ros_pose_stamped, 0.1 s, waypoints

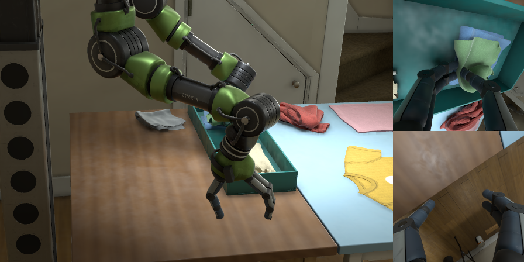R 362 -452 121, 27 0 -96, 87 -42 25, 90, tips 0 -54 146, 12 53 147, -12 53 146. L 496 236 48, 5 34 -94, 2 94 34, 0, tips 0 8 145, 12 -8 147, -12 -8 146. Base. Camera 34 -1543 788, 18 90 -39, 98 -18 4
right_pose: {position: {x: 0.3618, y: -0.4517, z: 0.1212}, orientation: {x: 0.834, y: 0.534, z: 0.116, w: 0.072}}
right_gripper: {position: 0.0897}
right_thumb: {thumb_x: 0.0000, thumb_y: -0.0541, thumb_z: 0.1456}
right_index: {index_x: 0.0115, index_y: 0.0526, index_z: 0.1468}
right_middle: {middle_x: -0.0115, middle_y: 0.0528, middle_z: 0.1464}
left_pose: {position: {x: 0.4956, y: 0.2358, z: 0.0479}, orientation: {x: 0.012, y: 0.985, z: 0.172, w: 0.021}}
left_gripper: {position: 0.0000}
left_thumb: {thumb_x: 0.0000, thumb_y: 0.0084, thumb_z: 0.1455}
left_index: {index_x: 0.0115, index_y: -0.0080, index_z: 0.1468}
left_middle: {middle_x: -0.0115, middle_y: -0.0075, middle_z: 0.1462}
base: {forward: 0.0000, left: 0.0000, turn_left: 0.000}

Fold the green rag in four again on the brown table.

right_pose: {position: {x: 0.3611, y: -0.4515, z: 0.1215}, orientation: {x: 0.834, y: 0.534, z: 0.117, w: 0.073}}
right_gripper: {position: 0.0900}
right_thumb: {thumb_x: 0.0000, thumb_y: -0.0536, thumb_z: 0.1454}
right_index: {index_x: 0.0115, index_y: 0.0530, index_z: 0.1467}
right_middle: {middle_x: -0.0115, middle_y: 0.0532, middle_z: 0.1464}
left_pose: {position: {x: 0.4946, y: 0.2555, z: 0.0905}, orientation: {x: 0.013, y: 0.992, z: 0.122, w: 0.038}}
left_thumb: {thumb_x: 0.0000, thumb_y: -0.0062, thumb_z: 0.1391}
left_index: {index_x: 0.0115, index_y: 0.0024, index_z: 0.1427}
left_middle: {middle_x: -0.0115, middle_y: 0.0021, middle_z: 0.1423}
base: {forward: -0.0006, left: 0.0000, turn_left: 0.000}
